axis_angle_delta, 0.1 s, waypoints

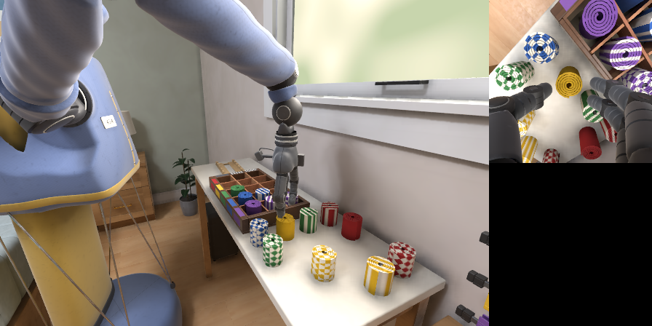R 709 -340 107, 0 1 -100, 49 87 0, 56, tips 0 -40 177, 15 39 178, -15 38 178. Base. Camera 530 -930 434, 11 94 -31, 99 -12 -3

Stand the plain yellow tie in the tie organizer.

position: 0.2 -0.3 -0.3; rotation: -0.71 -0.45 0.55 0.4; gripper: 5.6; thumb: 0.0 0.0 0.0; middle: 0.0 -0.1 0.0
base: 0.0 0.0 0.0
